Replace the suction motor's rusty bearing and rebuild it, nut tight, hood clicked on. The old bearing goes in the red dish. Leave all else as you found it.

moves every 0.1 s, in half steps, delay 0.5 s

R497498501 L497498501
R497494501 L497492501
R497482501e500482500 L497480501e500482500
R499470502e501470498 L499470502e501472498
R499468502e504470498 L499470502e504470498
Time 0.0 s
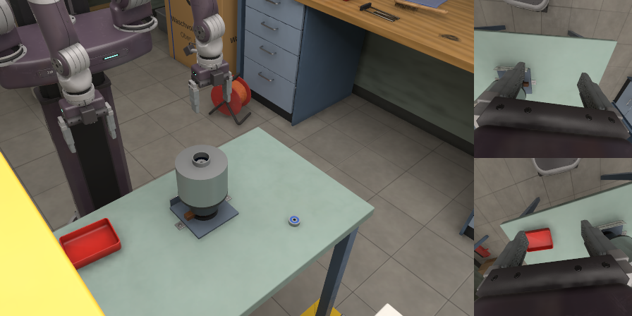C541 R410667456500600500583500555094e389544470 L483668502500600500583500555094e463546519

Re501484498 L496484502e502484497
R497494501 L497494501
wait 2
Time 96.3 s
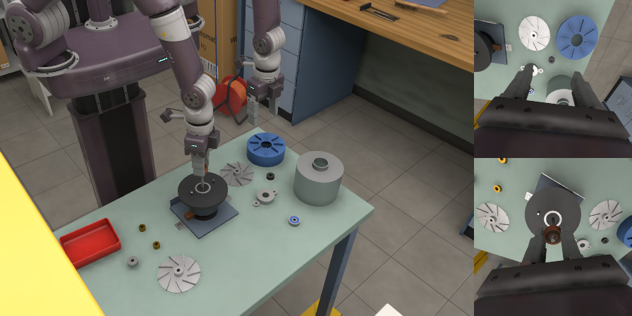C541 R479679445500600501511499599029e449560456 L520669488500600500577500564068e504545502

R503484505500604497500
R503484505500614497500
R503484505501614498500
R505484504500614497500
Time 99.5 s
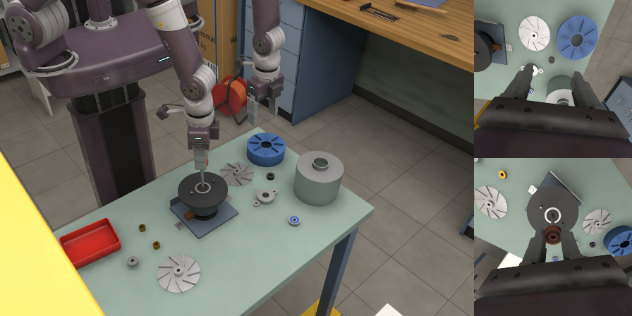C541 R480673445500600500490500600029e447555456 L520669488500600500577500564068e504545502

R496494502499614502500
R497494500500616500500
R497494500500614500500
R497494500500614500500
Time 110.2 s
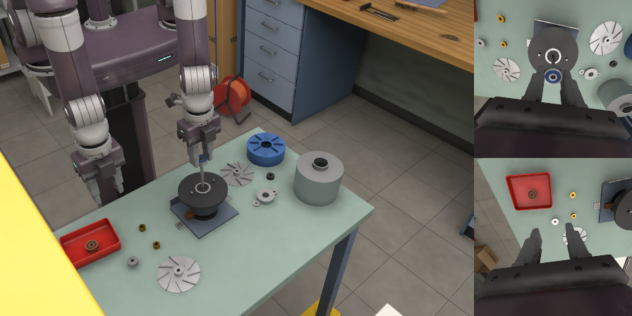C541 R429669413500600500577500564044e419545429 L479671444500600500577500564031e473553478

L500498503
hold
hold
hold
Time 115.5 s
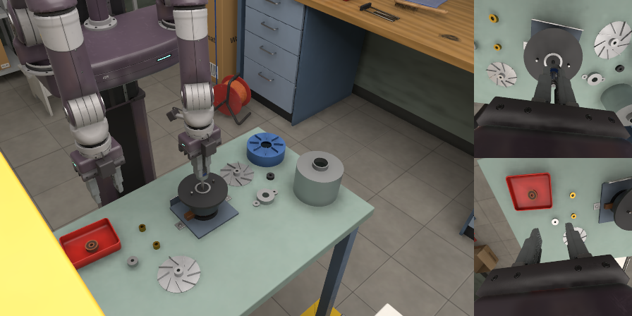C541 R429669413500600500577500564044e419545429 L479682444500600500577500564013e474561473

L502536504
L500534503
L500532503
L500532503
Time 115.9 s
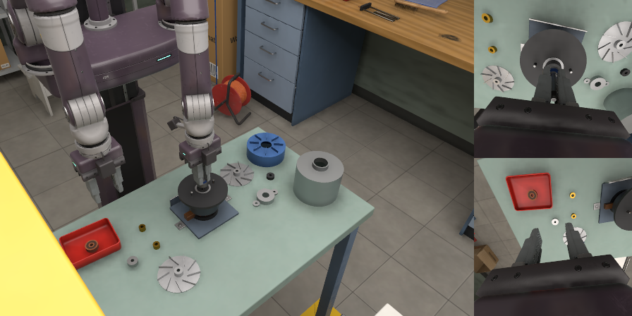C541 R429669413500600500577500564044e419545429 L479689444500600500577500564013e474567471

hold
hold
hold
L500496503
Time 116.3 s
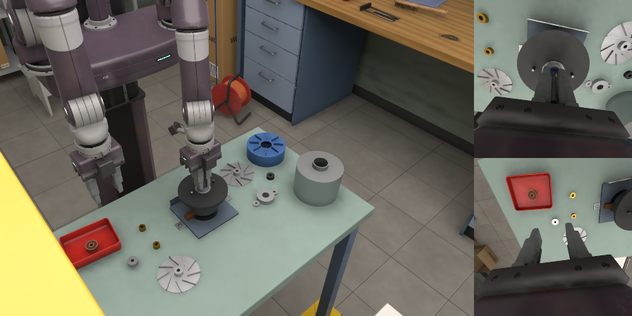C541 R429669413500600500577500564044e419545429 L479692444500600500577500564013e474571470

L500466503
L502432501
L499414504
L498412506
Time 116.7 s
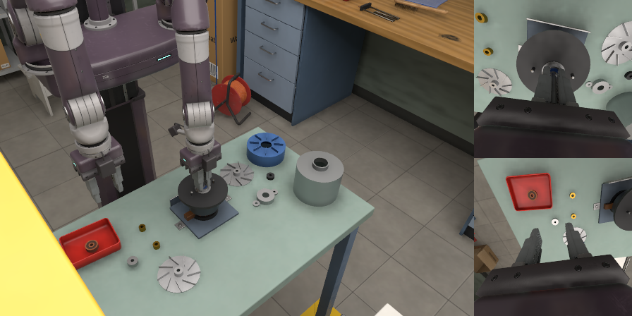C541 R429669413500600500577500564044e419545429 L479693444500600500577500564013e474571470

L502418504500502500507
L522442508500506500500
L544468514500512500513
L573486523503520500500
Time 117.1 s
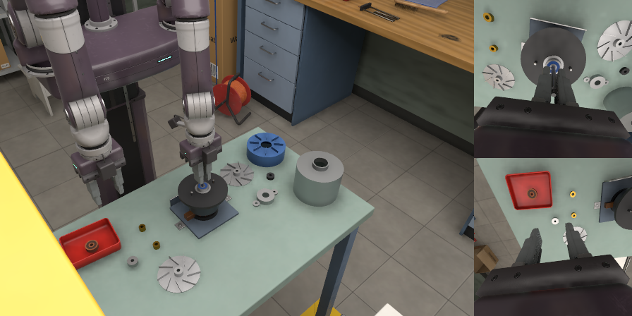C541 R429670412500600500577500564044e419545429 L479684444500600500577500564013e474565472

L592494528503526500514
L602498532500528500500
L602502534498528499516
L602510534500530497500
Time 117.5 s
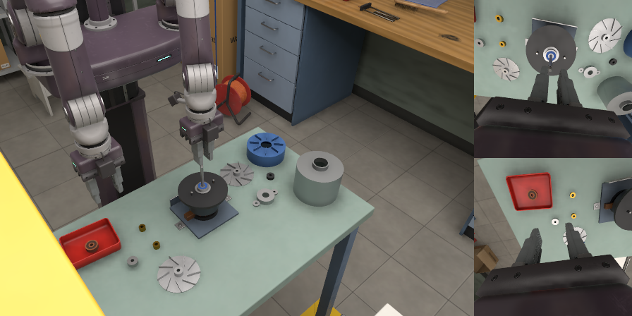C541 R429669413500600500577500564044e419545429 L482670445500600499579500562032e474553478

L598520533501534498505
L583544526501536498500
L564568520498536499500
L536590513498534499500
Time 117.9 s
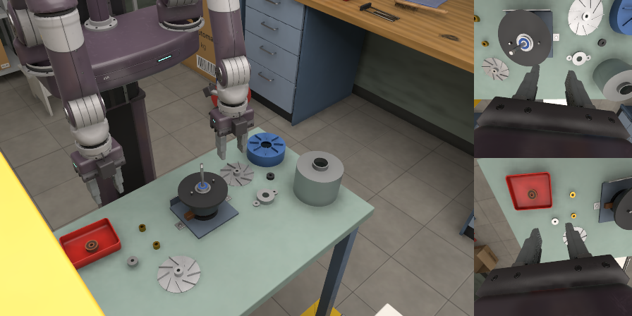C541 R429669413500600500577500564044e419545429 L501669450499600500589501546061e485552482

L516600509500532497500
L505606504500530497500
L499604502500528497500
L496588502498524499500
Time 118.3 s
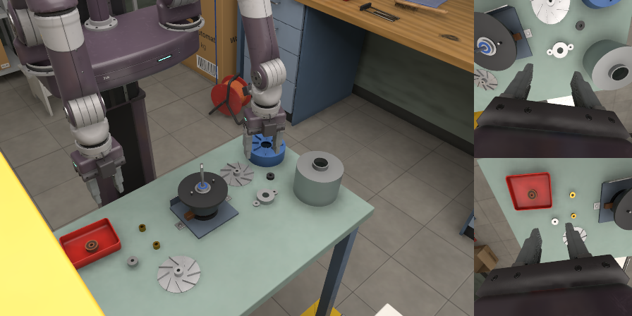C541 R429669413500600500577500564044e419545429 L520676456499600500597501524068e498557485

L497564503498518499500
L499534502498510499500
L499512502
hold
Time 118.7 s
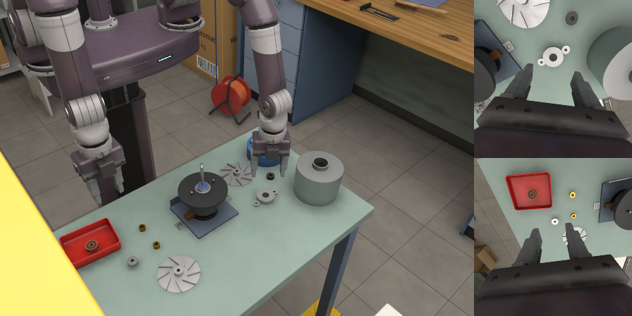C541 R429669413500600500577500564044e419545429 L524697457499600500600501501068e505574482

hold
L499516502
L499534502
L500540503
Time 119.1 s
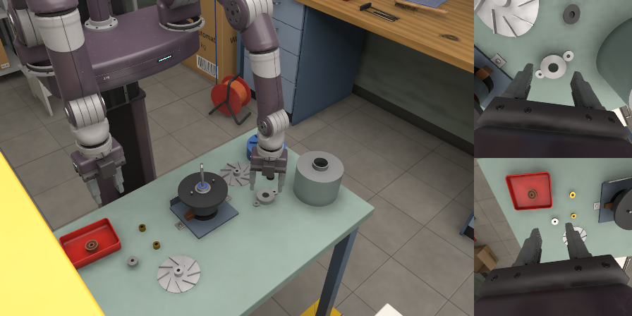C541 R429669413500600500577500564044e419545429 L523708457500600500600500490068e506587480

L500534503
L499520502
hold
hold
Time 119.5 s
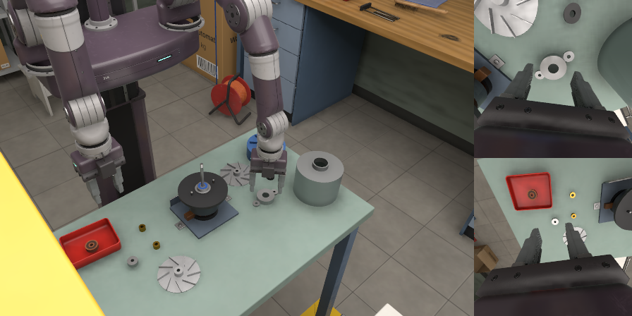C541 R429669413500600500577500564044e419545429 L523711457500600500600500490068e506588479

L499498502500500500460
L499498502500500500460
L499498502500500500460
L499498502500500500490
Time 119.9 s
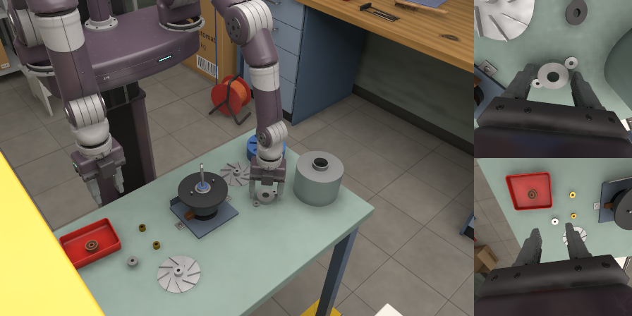C541 R429669413500600500577500564044e419545429 L523717457500600500600500490068e507595479

R502498501 L499492502498500499490
R517498504 L499464502498500499490
R536500504 L500432503500500500500
R554502507 L500404503
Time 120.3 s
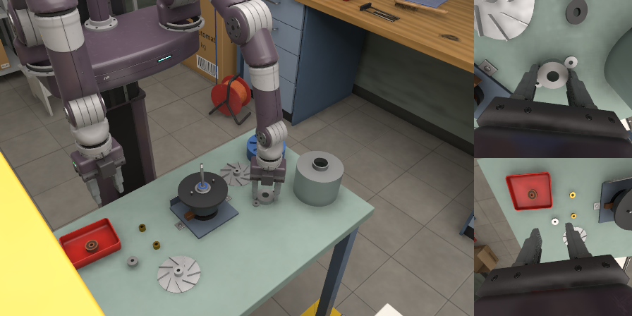C541 R429669413500600500577500564044e419545429 L523717457500600500600500490051e507595479

R567510507 L500390500
R567522507 L500382500
R561536505 L496382502
R546552505 L486384498
R530566505 L470392492
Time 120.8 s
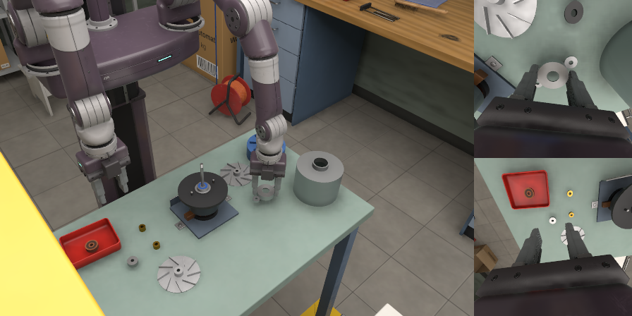C541 R432669413500600500577500564044e421545430 L523712457501600499600499490051e506588480

R516572503 L441414483
R507574501 L413438476
R499576502 L396466471
R496576502 L390486469
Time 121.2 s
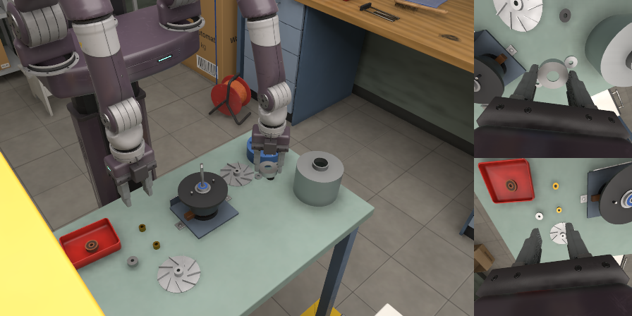C541 R447674414500600500577500564044e431551431 L523687457501600499600499490051e503567483

R497574500 L387496469
R499568502 L388500471
R499554502 L404506474
R499536502 L425514480
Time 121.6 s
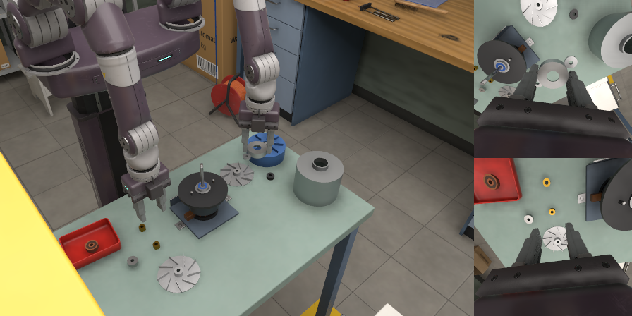C541 R452689414500600500577500564044e437564428 L512669454501600500600499490051e493552486

R499518502 L454536489
L480560496
L496574502
L500576503
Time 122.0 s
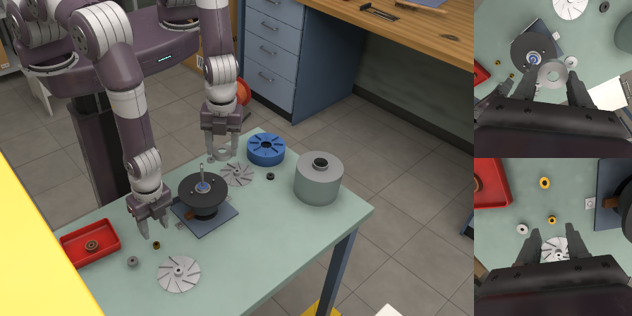C541 R451704414500600500577500564044e440579425 L490667447501600500600499490051e478550482

L500566503
L497550503
L497526503
hold
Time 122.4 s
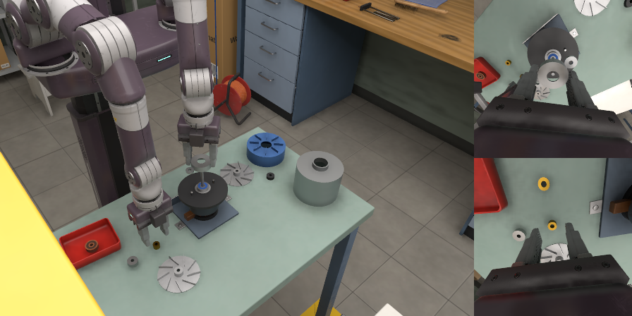C541 R451710414500600500577500564044e441584424 L479674444500600500600500490051e473556476

R500498503
hold
L502498501
L502500501
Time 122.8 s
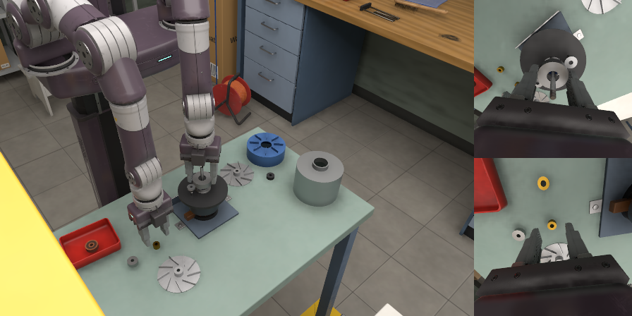C541 R451710414500600500577500564044e441584424 L479688444500600500600500490051e474567471

L502502501
L502506501
L500508503
L499508502
L499506502
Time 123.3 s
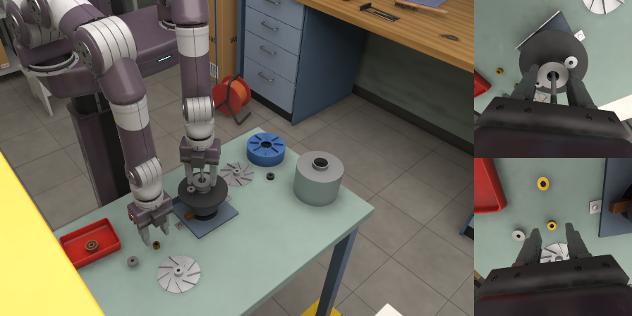C541 R451710415500600500577500564044e441584424 L479690444500600500600500490051e474568471

hold
hold
hold
R499516502500500500492 L500506503
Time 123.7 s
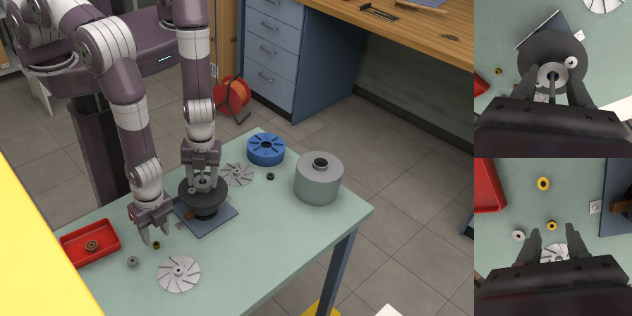C541 R451710414500600500577500564044e441584424 L479691444500600500600500490051e474569471

R497532500 L500512503
R497538500 L499510502
R500532500
R500518503
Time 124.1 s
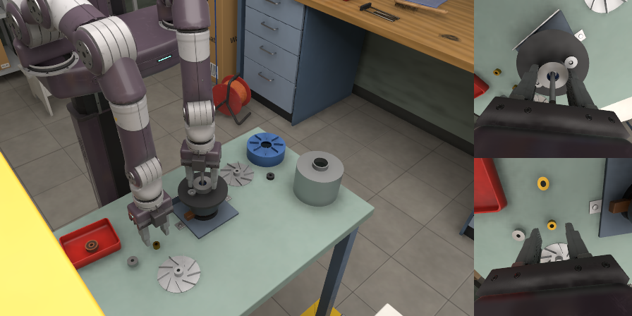C541 R451710414500600500577500564044e441584424 L479692444500600500600500490051e474570470

R500504503
hold
R499498502500500500464 L500500503500500500517
hold
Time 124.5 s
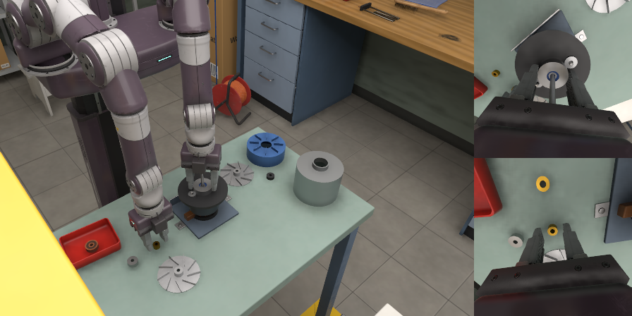C541 R451716414500600500577500564036e441589424 L479694444500600500600500490051e474572470

hold
hold
R499494502 L499492502
R499472502 L499466502
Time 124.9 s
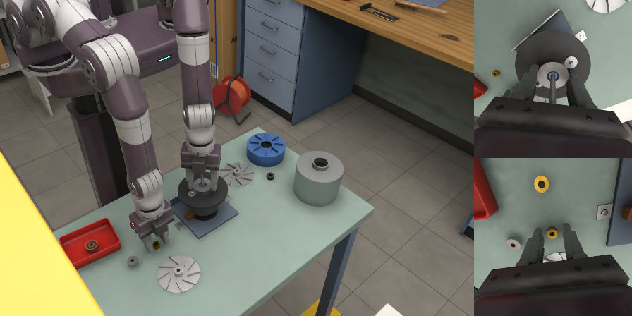C541 R451718414500600500577500564033e441592424 L479694444500600500600500490051e474572470

R500446503 L499438502
R500420503 L500416503
R499406504 L500410503
R499400502 L503416505
R499400502 L508432515500496500492
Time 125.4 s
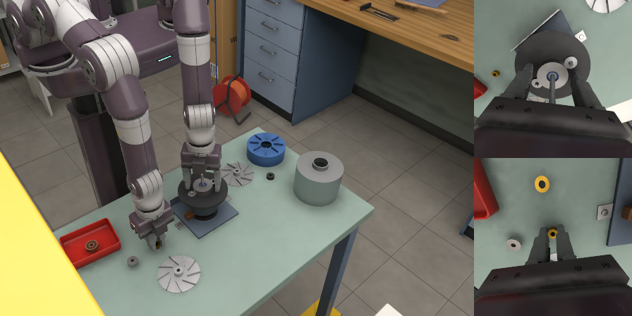C541 R451717414500600500577500564017e441591424 L479694444500600500600500490068e474572470

R502400501 L523460541500488500500
R505402507 L541484566500480500492
R517408520 L552496587503472500500
R530416533 L557498596503468500491
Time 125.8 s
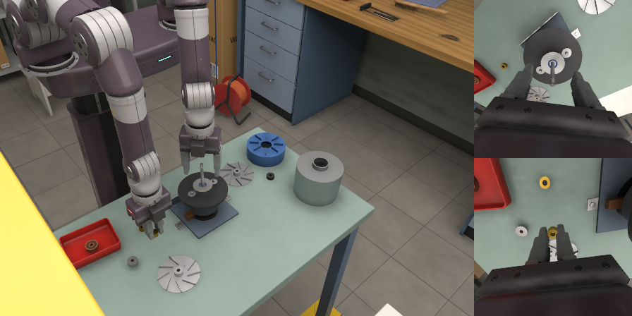C541 R451703414501600500577500564017e440577425 L479678444500600499600500490068e473559475

R544436550 L559504600500468500500
R556458564 L558512599500466500495
R567480570500500500500 L552534587501464498500
R568494571 L542558570501462498500
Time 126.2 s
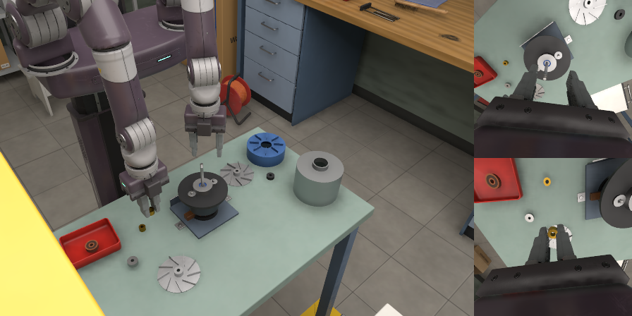C541 R451682414501600500577499564017e435558430 L484669452500600499600500498052e476549482

R567500573 L526586546501462498500
R565500571 L513604524501464498500
R556500561e522506527 L502612513501466498500e525608477
R542502546e528508526 L498610506498468499500e522608474
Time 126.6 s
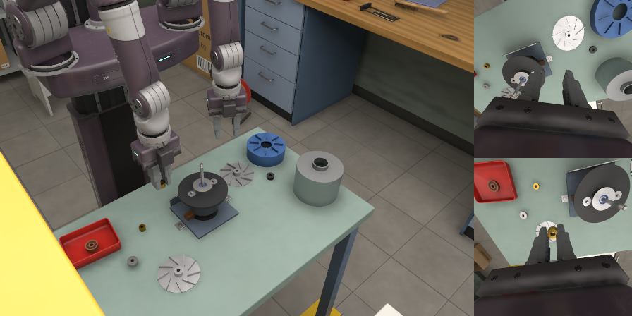C541 R460669424500600500577500564017e437548441 L496670471499600499598501521038e486547491

R524510528e522512514 L496594502498474499500e522592471
R510516513 L497570500498480499500
R500514506 L497540500
R499504502 L497512500498496499500
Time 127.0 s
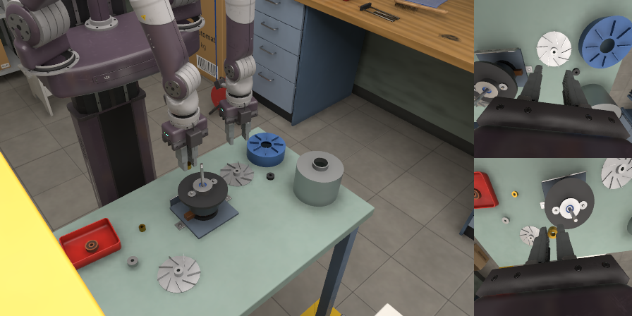C541 R474668439500600499577501564017e444549452 L503687481500600500589500546038e497560490

hold
hold
hold
hold
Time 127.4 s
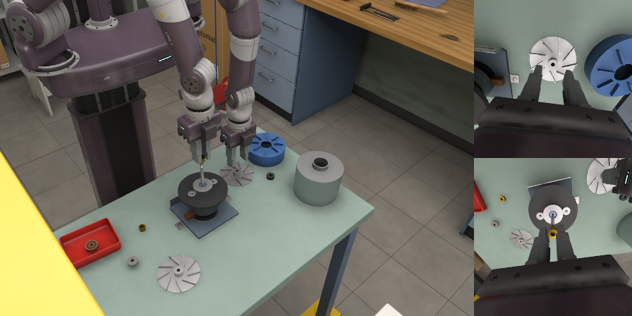C541 R480670445500600500577500564017e449551456 L503706482500600500578500562038e501580485

L500500497
R497498497
L498498499
R497498500
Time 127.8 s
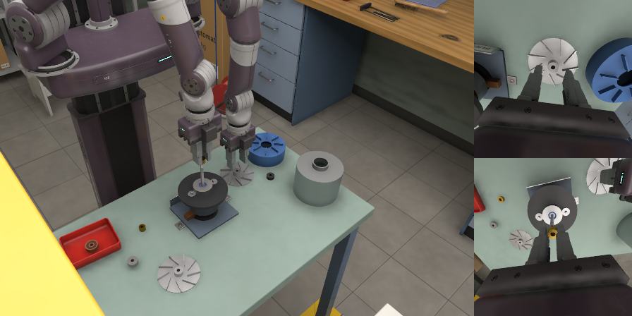C541 R480671445500600500577500564017e449552456 L503708482500600500577500564038e501581485

hold
hold
R497500500
R496502502
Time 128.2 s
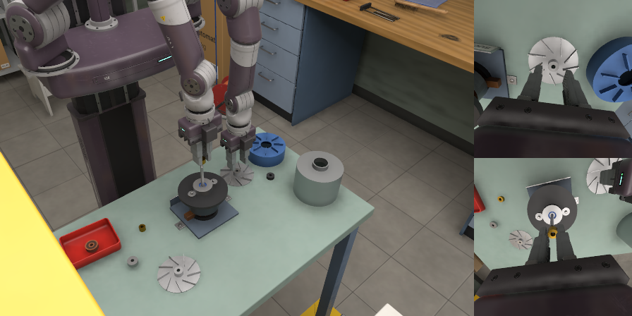C541 R480671445500600500577500564017e449552456 L503708482500600500577500564038e501582484

R496504502
R496506502
R497508500
R499508502
R499504502
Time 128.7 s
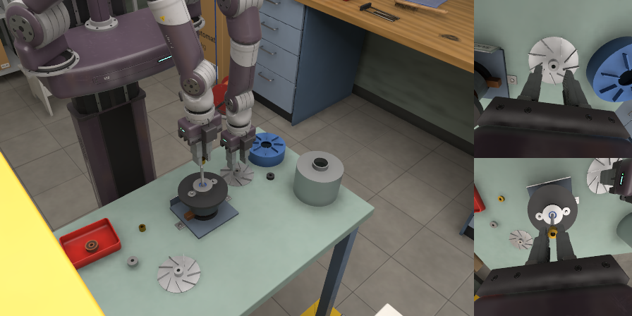C541 R480671445500600500577500564017e449552456 L503708482500600500577500564038e501581484

hold
hold
hold
hold
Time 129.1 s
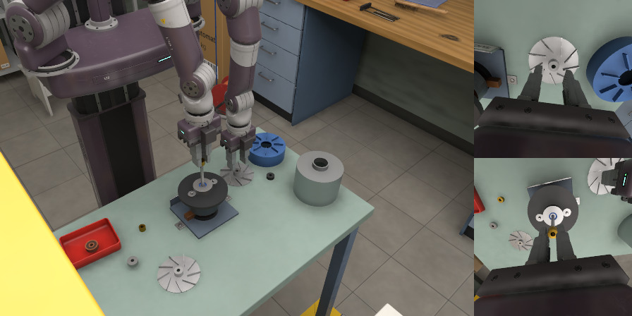C541 R480673445500600500577500564017e450553455 L503708482500600500577500564038e501581484

R496498502
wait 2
R496502502504500495500 L496514502
R494506500506500492500 L496530505
R493510499 L496536505
R494518500 L497530503
R496536502496500505500 L497518500
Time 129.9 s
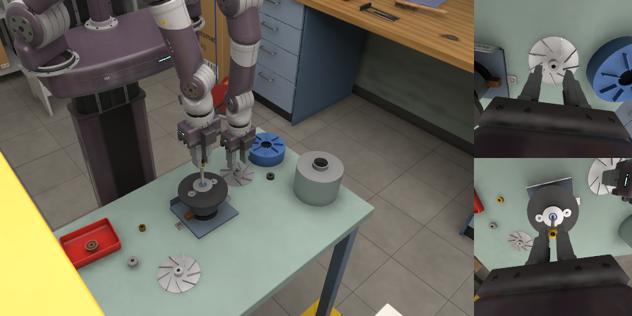C541 R480673445500600500577500564017e450553455 L503708482500600500577500564038e501581484

R497554503494500508500
R497562503
R497562503499500504500
R497548503
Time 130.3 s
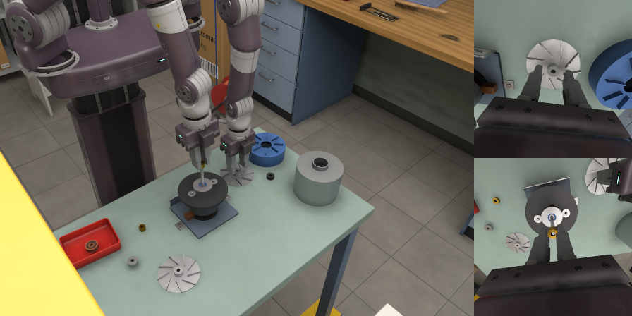C541 R480674445504600503577495564017e449554454 L503714482500600500577500564038e502587484

R497532503500500500500
R497516503
hold
hold
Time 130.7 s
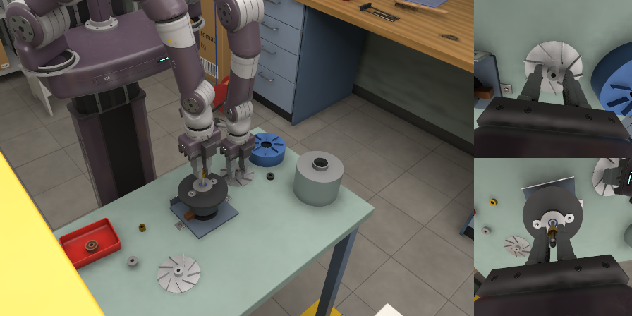C541 R480684445501600500577500564017e454562454 L503716482500600500577500564038e502589484

R497502503500500500515 L499498502500500500462
hold
hold
hold
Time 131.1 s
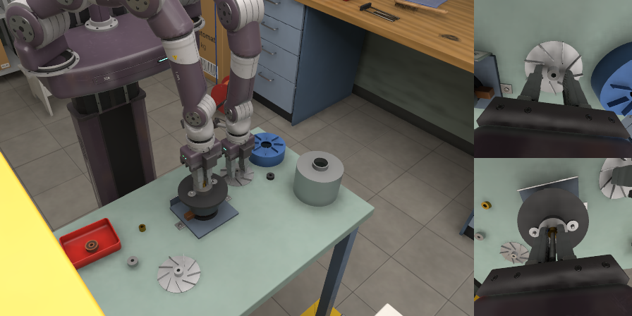C541 R480692445500600500577500564017e457569453 L503716482500600500577500564038e502589484

R497492500 L497494500
R497468500 L497470500
R497440500 L499442502
R499420502 L499418502
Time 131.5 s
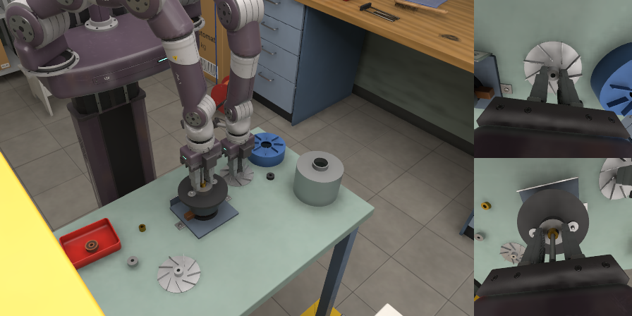C541 R480692445500600500577500564032e457569453 L503716482500600500577500564021e502589484

R497414500 L497406500
R490424497e479462506 L498398499e490404512
R477442491500500500504 L498398499
R450468478 L497398497
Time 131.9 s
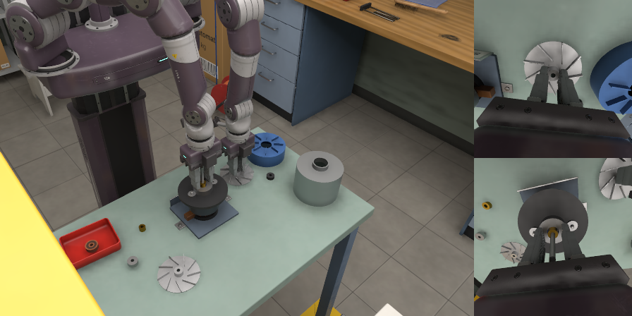C541 R480690445500600500577500564032e456567454 L503714482500600500577500564021e501587484

R422488468502500501507 L494400492
R403498462 L484406476
R398500460500500500504 L473418458
R395506460 L460440439
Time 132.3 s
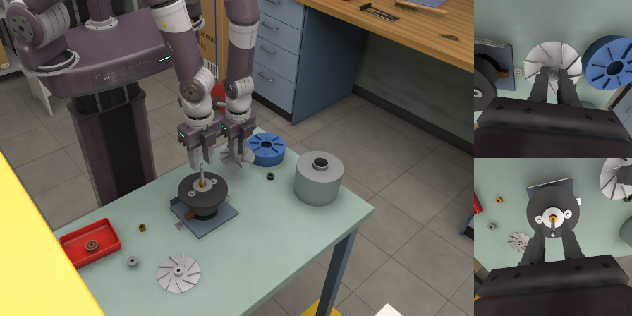C541 R479673445500600499577500564032e450553455 L503695482500600499577500564021e499568487

R398518460 L451464424
R414544466 L446484415
R432570471 L446494412
R458592485 L446498412
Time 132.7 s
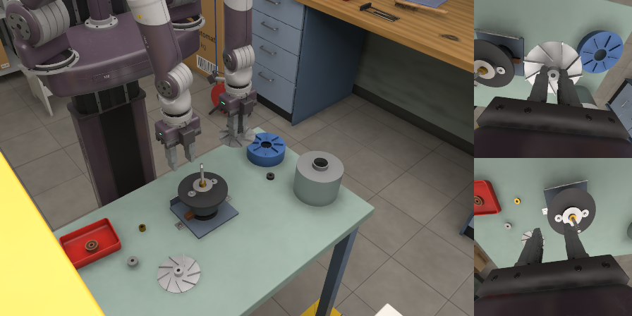C541 R465669439500600500577500564039e442547450 L502675480500600499577500564021e493549492

R481604494 L446500415
R494608500 L452500430
R497606503 L463502448
R500590503 L478510468
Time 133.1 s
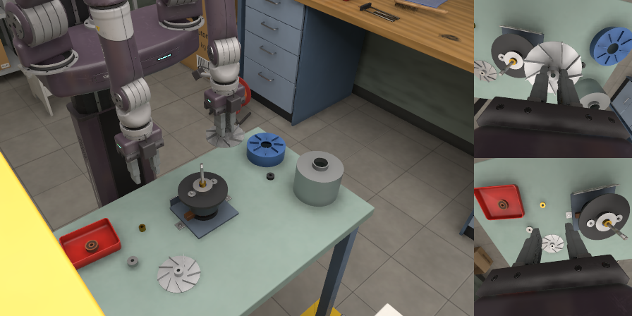C541 R445674431501600500577499564043e434548440 L492666466501600500577499564021e482544489

R500568503 L490518487
R500536503 L497512497
R500512503
hold
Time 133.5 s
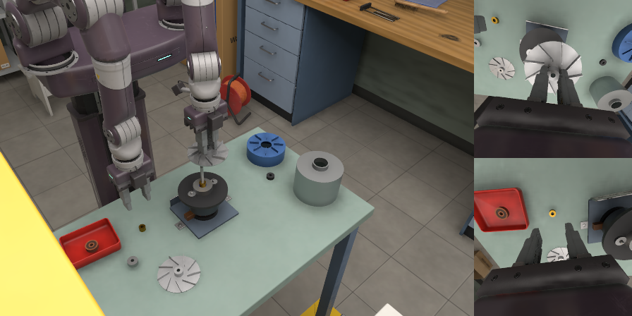C541 R439695428500600500577500564043e437568430 L482666449501600500577499564021e474548481

Re514502486 Le502492476
L499498502
hold
hold
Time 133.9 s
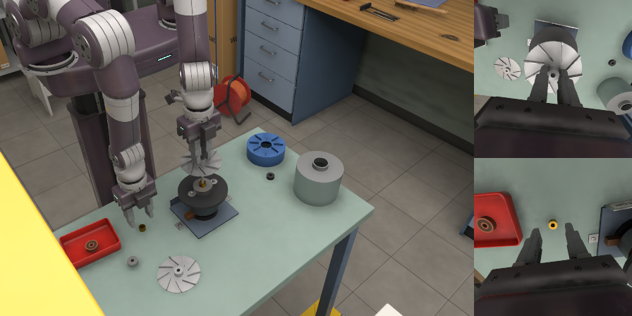C541 R439710428500600500577500564043e440582428 L479669444500600500577500564021e473551478

hold
hold
R500498503 L499498504
hold
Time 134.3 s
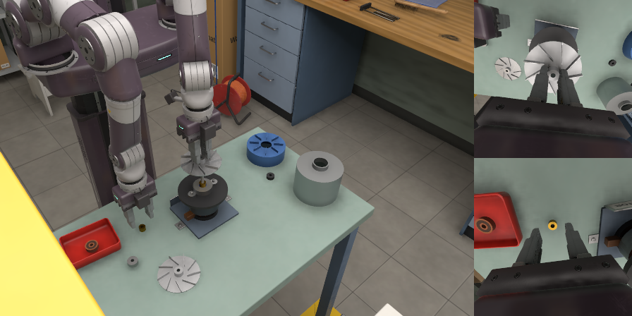C541 R439710428500600500577500564043e442583426 L479669444500600500577500564021e473551478

R502498501 L499498504
hold
hold
hold
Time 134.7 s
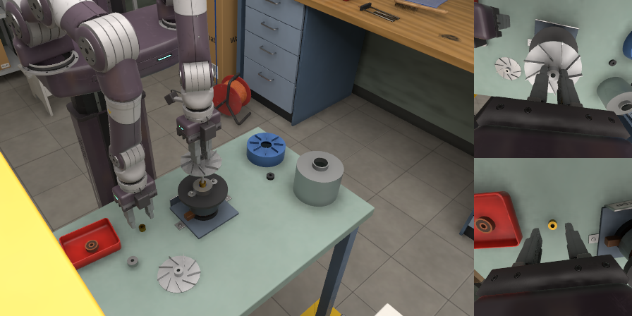C541 R439710428500600500577500564043e442583426 L479669444500600500577500564021e472551478

L500500503
L502502501
L502504501
L500506503
L500506503
L500506503
